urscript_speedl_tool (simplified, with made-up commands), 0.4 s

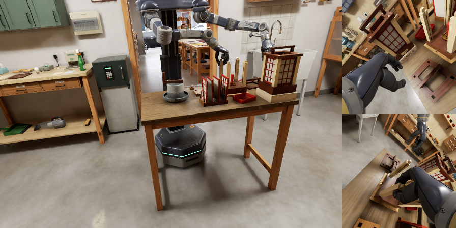R 347 297 1407, 2 100 -2, 99 -2 14, 17, tips 16 29 124, 23 61 125, 6 61 125, -10 43 56, -22 42 51. L 674 301 1456, 0 100 0, 2 0 100, 33, tips 14 -22 124, 24 -71 126, 6 -71 126, -10 -40 66, -21 -39 59. Base. Camera 1303, -3 43 90, 100 8 0

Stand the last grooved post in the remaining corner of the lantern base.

right: speedl(in_tool([-0.001, 0.001, -0.043, 0.00, 0.00, 0.00]), a=5)
right: rq_move(189)
right: set_thumb([-0.004, -0.044, 0.009])
right: set_index([0.002, 0.028, 0.006])
right: set_middle([0.000, 0.027, 0.006])
right: set_ring([0.000, 0.000, 0.000])
right: set_little([0.000, 0.000, 0.000])
left: speedl(in_tool([0.000, 0.000, 0.000, 0.00, 0.00, 0.00]), a=5)
left: rq_move(167)
left: set_thumb([0.000, 0.000, 0.000])
left: set_index([0.000, 0.000, 0.000])
left: set_middle([0.000, 0.000, 0.000])
left: set_ring([0.000, 0.000, 0.000])
left: set_little([0.000, 0.000, 0.000])
set_base([0.000, 0.000, 0.000])
